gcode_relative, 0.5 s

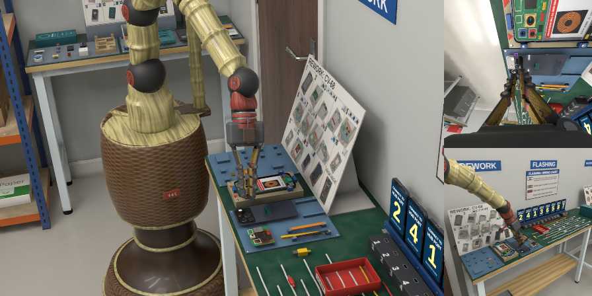R 676 96 882, 39 -16 -91, 16 98 -11, 8. Base. Camera 2009 -394 1782, -84 27 -48, 34 94 -7

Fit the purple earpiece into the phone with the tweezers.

G91 G1 X-69.0 Y18.3 Z-5.5 A-3.5 B2.6 C0.1 S8.1
